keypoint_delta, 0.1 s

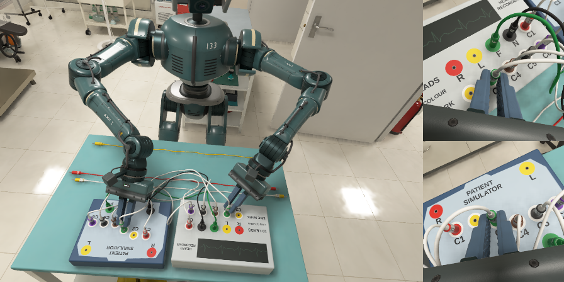R -188 627 296, -16 76 -63, -97 0 24, 11. L 108 613 345, -48 76 -43, -67 0 74, 11. Base. Camera 708, 6 71 70, 100 -9 0

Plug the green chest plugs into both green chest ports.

R500505500489500502510500497 L500505500507500492493500508 B500500500
